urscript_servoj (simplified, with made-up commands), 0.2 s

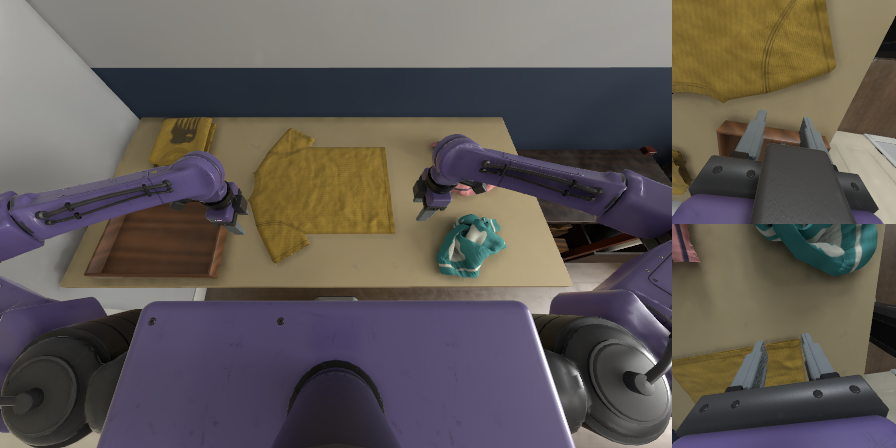R joints 94 66 72 124 -69 -93 -4, 409 -240 923, 0 -1 -100, -100 0 0, 49. L joints 106 75 59 132 -71 -90 -6, 369 262 921, 0 0 -100, -100 0 0, 49. Torso joints 790. Base. Head 0 66. Camera 110 0 1483, 41 0 -91, 0 -100 0
right: servoj([1.6475, 1.1561, 1.2576, 2.1626, -1.1962, -1.6270, -0.0669])
right: rq_move(122)
left: servoj([1.8425, 1.3014, 1.0298, 2.3083, -1.2422, -1.5727, -0.0992])
left: rq_move(122)
set_torso([0.790])
set_base([0.000, 0.000, 0.0000])
set_head([-0.0016, 1.1494])

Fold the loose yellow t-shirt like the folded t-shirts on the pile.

right: servoj([1.5998, 1.0767, 1.2347, 2.1463, -1.2808, -1.5491, -0.0224])
right: rq_move(130)
left: servoj([1.7864, 1.2157, 0.9959, 2.3439, -1.3494, -1.4915, 0.0047])
left: rq_move(130)
set_base([0.000, 0.000, -0.0003])
